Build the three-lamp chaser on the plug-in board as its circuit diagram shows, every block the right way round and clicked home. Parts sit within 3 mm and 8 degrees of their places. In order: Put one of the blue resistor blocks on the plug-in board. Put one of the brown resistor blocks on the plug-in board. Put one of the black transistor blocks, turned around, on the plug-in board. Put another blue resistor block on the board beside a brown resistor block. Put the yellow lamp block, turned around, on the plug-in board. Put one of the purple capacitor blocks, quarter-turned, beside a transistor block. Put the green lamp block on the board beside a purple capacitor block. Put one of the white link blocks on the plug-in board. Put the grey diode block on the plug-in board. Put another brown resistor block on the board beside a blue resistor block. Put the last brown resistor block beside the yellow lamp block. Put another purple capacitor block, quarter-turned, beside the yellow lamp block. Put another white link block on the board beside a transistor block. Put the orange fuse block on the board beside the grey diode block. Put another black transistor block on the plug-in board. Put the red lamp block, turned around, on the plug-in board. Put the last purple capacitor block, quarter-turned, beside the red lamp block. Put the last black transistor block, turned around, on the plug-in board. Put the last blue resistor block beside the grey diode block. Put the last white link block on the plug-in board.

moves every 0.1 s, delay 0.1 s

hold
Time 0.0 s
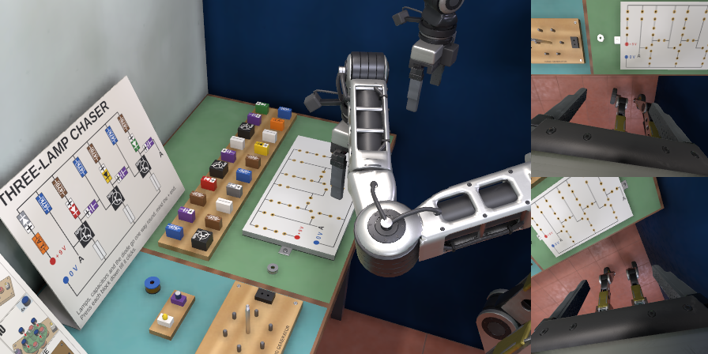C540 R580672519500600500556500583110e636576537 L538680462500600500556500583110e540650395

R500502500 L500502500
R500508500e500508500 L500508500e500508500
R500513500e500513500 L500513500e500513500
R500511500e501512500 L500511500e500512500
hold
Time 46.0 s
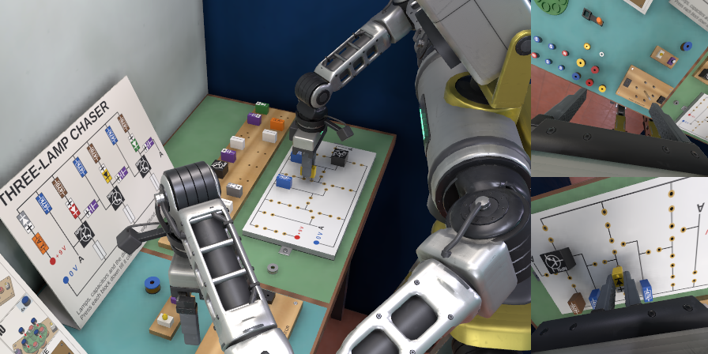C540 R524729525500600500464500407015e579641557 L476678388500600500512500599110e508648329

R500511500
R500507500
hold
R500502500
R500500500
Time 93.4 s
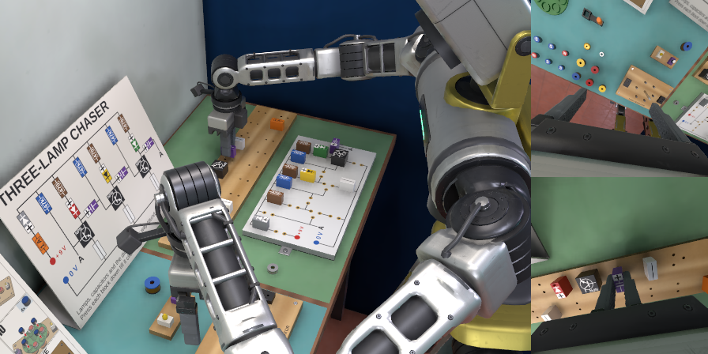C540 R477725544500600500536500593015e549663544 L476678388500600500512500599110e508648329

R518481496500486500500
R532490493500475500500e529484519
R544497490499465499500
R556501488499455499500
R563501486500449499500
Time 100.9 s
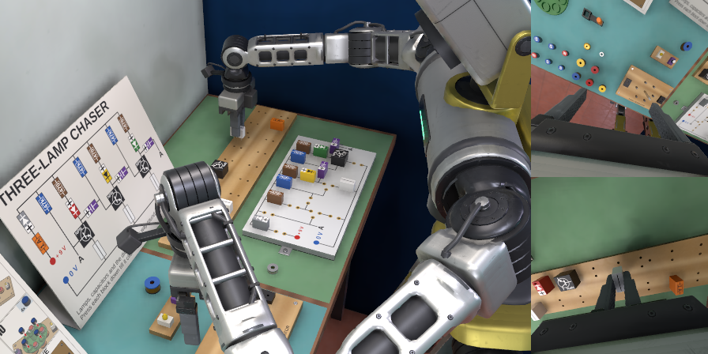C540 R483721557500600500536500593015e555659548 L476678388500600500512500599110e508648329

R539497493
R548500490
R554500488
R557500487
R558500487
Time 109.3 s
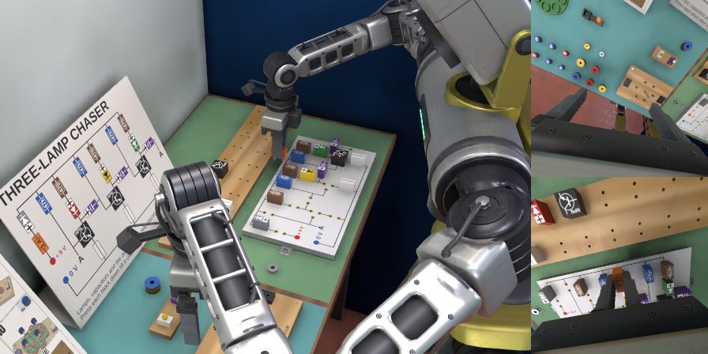C540 R507719525500600500536500593015e571651555 L476678388500600500512500599110e508648329

R501500435
R501500435
R501500437
R501500444
R501501453
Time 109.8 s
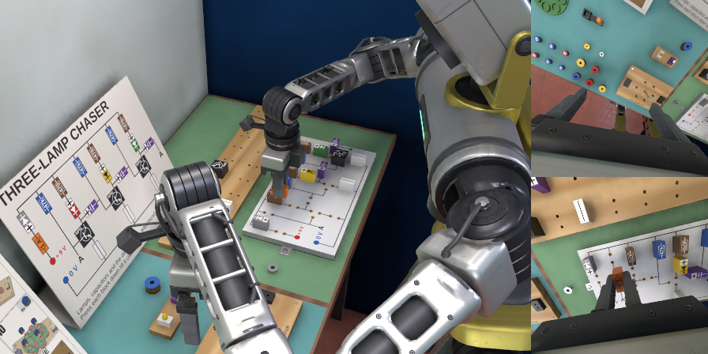C540 R507719491500600500536500593015e557669543 L476678388500600500512500599110e508648329

R501505467
R501510479
R500516490
R500520497
R500513500
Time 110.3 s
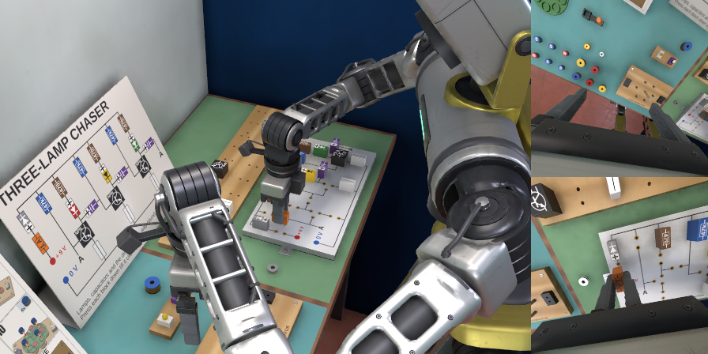C540 R507725481500600500536500593015e553676536 L476678388500600500512500599110e508648329

hold
R500500500
hold
R500501500
R500503500
R500505500
R500508500
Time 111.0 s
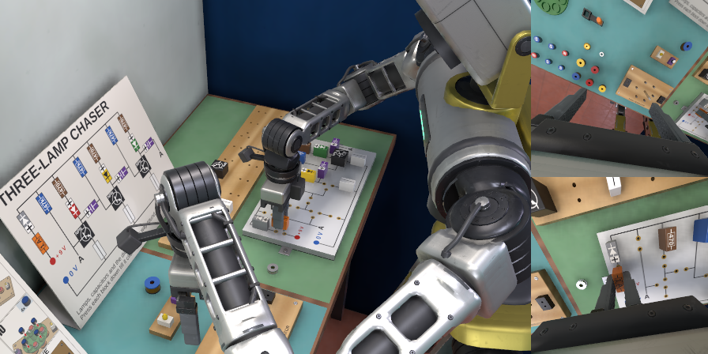C540 R507727481500600500536500593015e554677536 L476678388500600500512500599110e508649329

R500510500
R500511500
R500510500
R500507500
hold
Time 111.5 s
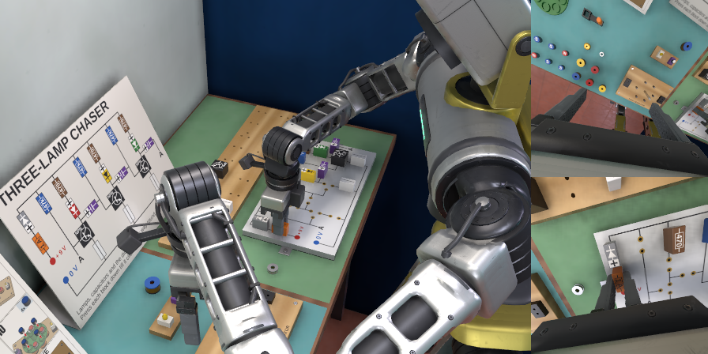C540 R507731481500600500536500593015e555678535 L476678388500600500512500599110e508648329

R500502500
R500500500
R500499500
hold
hold
R500499500500500500515
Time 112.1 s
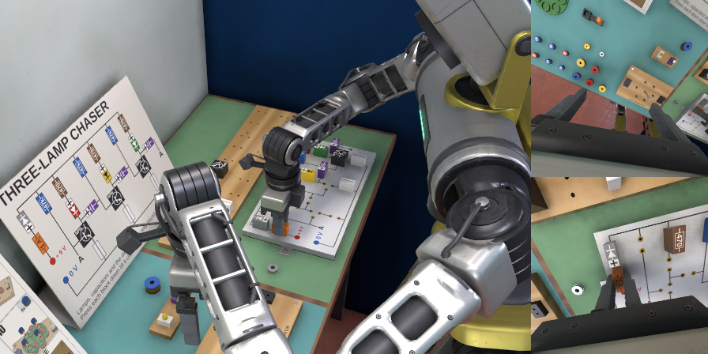C540 R507731481500600500536500593015e555678535 L476678388500600500512500599110e508649329

hold
hold
hold
R500494501
R500484500
R496481499
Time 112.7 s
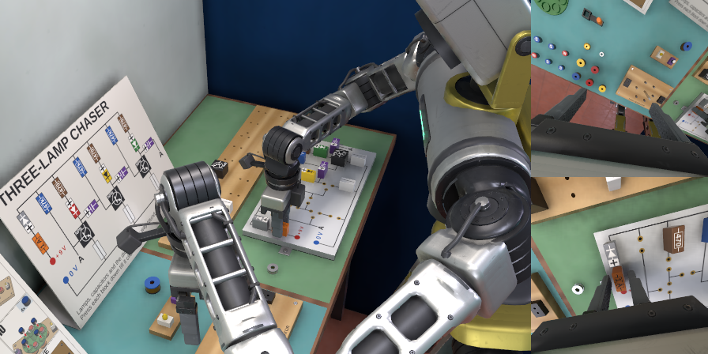C540 R507730481500600500536500593030e555677535 L476678388500600500512500599110e508648329

R488486497
R476493495500500500516
R464498492
R452500489
R443500487
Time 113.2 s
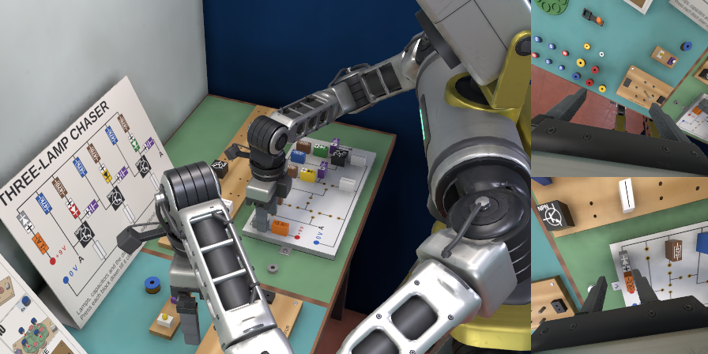C540 R495724479500600500536500593046e543677528 L476678388500600500512500599110e508649329

R442499487e461492469
R448500488e466489472
R460501491
R473503494
R485503497
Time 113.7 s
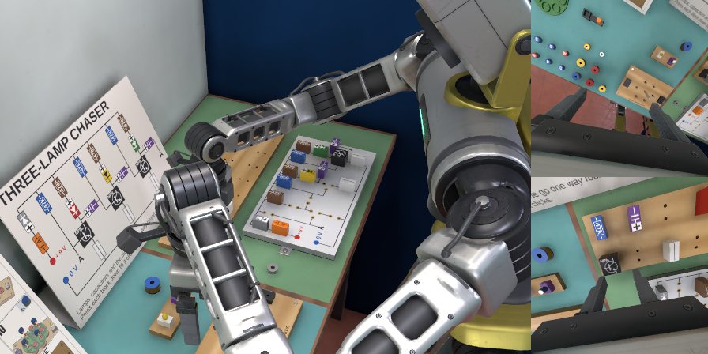C540 R471724474501600500536500593046e528674516 L476678388500600500512500599110e508648329

hold
hold
hold
hold
R500510500
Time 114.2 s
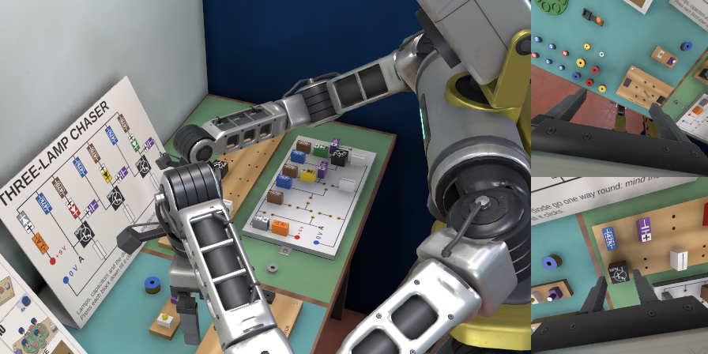C540 R467725473500600500536500593046e526673514 L476678388500600500512500599110e508648329

R500519500
R500518500
R500511500
R500505500
hold
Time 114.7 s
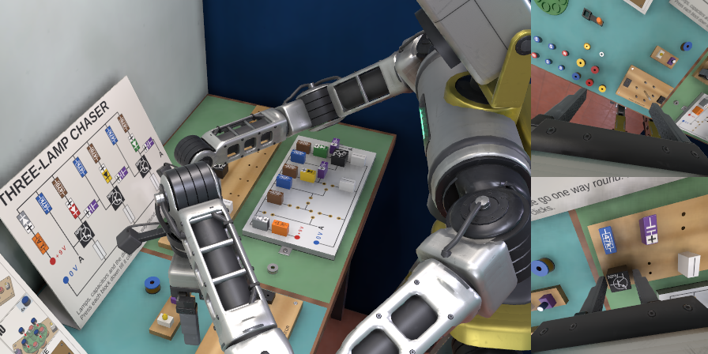C540 R467731473500600500536500593046e527675512 L476678388500600500512500599110e508648329

hold
R500500500500500500460
R500500500500500500460
R500500500500500500467
hold
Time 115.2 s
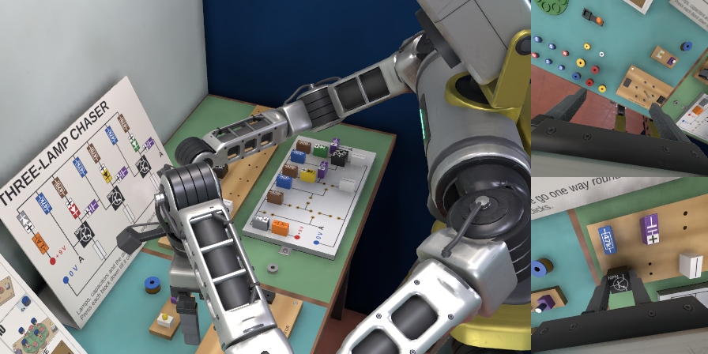C540 R467732473500600500536500593033e527675512 L476678388500600500512500599110e508648329

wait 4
R500493500
R500486500
R499479500
R501476501
R507477503
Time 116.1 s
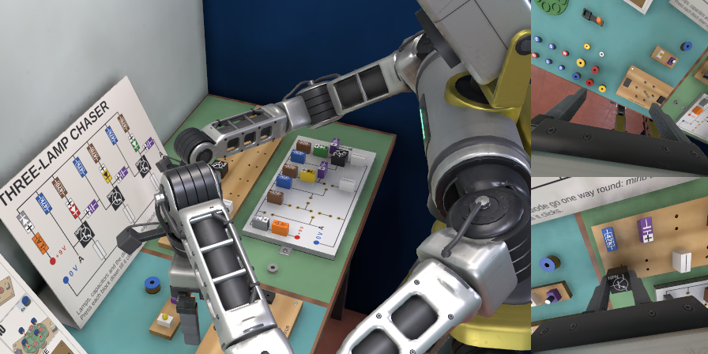C540 R467724473500600500536500593033e526673514 L476678388500600500512500599110e508648329

R515482506
R527490511
R537497515
R547500518
R552500521e538501536
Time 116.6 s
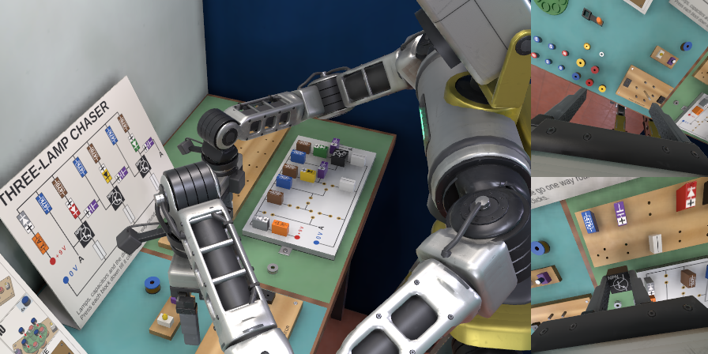C540 R483719479500600500536500593033e537675526 L476678388500600500512500599110e508648329

R555501522e541496537
R556501522e543492536
R556501522e544487534
R554500522
R548500519
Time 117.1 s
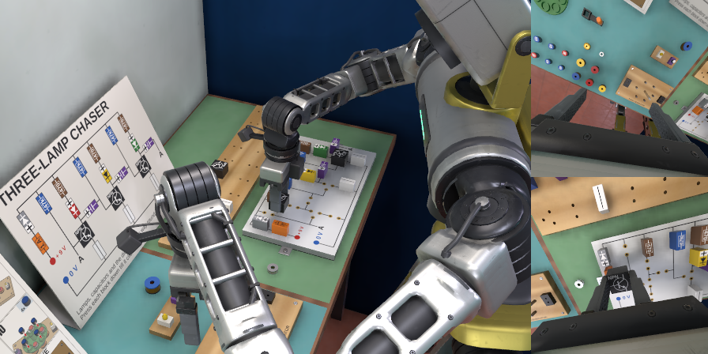C540 R509719489500600500536500593033e555671541 L476678388500600500512500599110e508649329

R541501516
R529506511
R518510507
R508516504
R502520502
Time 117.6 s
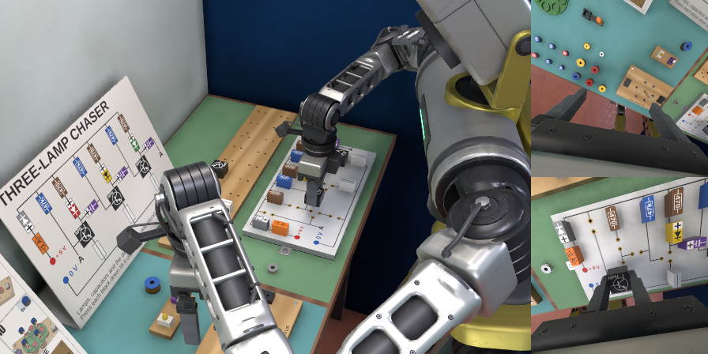C540 R526722495500600500536500593033e571661550 L476678388500600500512500599110e508648329

R500514500
R500505499
hold
R500500500
hold
R500502501
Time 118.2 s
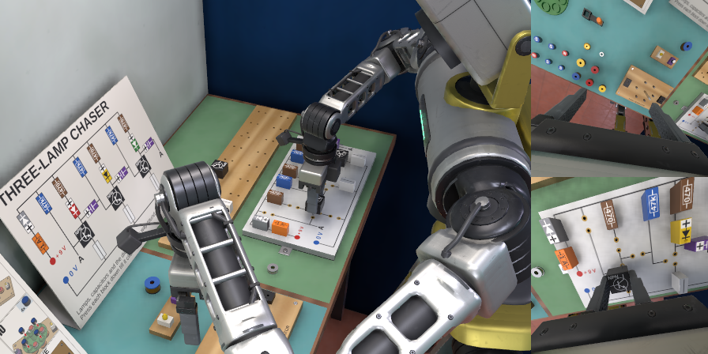C540 R526726495500600500536500593033e572663550 L476678388500600500512500599110e508648329

R500505501
R500509500
R500510499
R500511499
R500511500
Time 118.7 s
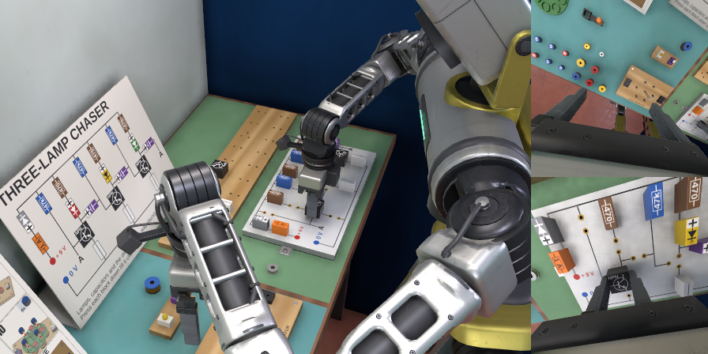C540 R526731495500600500536500593033e573664549 L476678388500600500512500599110e508648329

R500507500
hold
R500503500
R500500500
hold
hold
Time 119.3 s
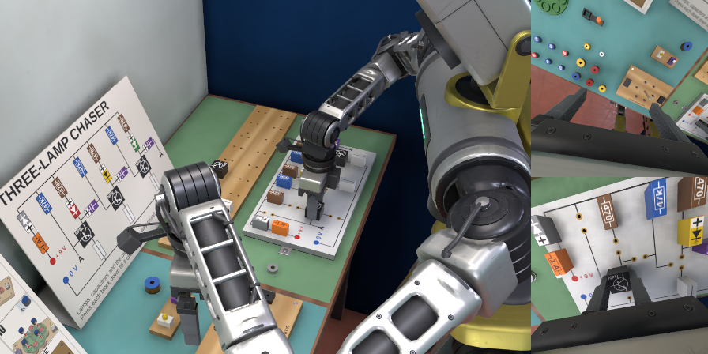C540 R526731495500600500536500593033e573665549 L476679388500600500512500599110e508649329

R500499500500500500515
R500499500500500500513
hold
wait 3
R500499501
R500490501
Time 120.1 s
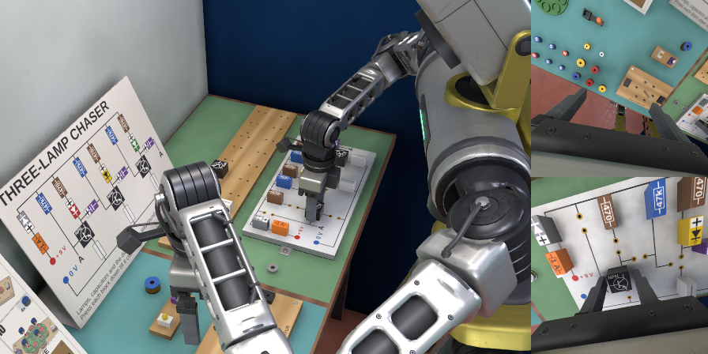C540 R526731495500600500536500593046e573664549 L476678388500600500512500599110e508648329

R499480500
R493482502
R485490505500500500484
R473496510
R462499513
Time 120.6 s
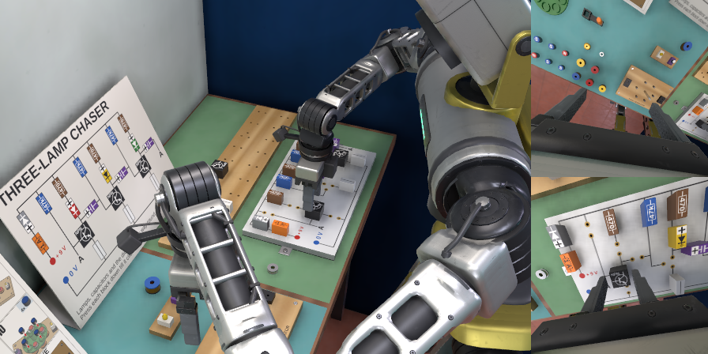C540 R522724497500600500536500593030e570663550 L476678388500600500512500599110e508648329

R452500517
R447500519
R445499520
R444499520
R444500520
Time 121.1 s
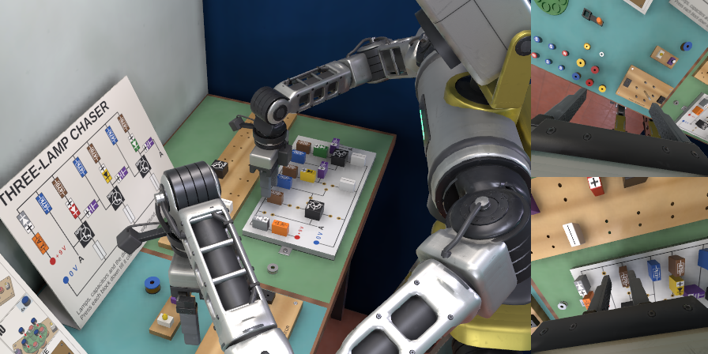C540 R498724506501600500536500593030e559667545 L476678388500600500512500599110e508648329

R446500520
R451500517
R459500514
R471502511
R482504508
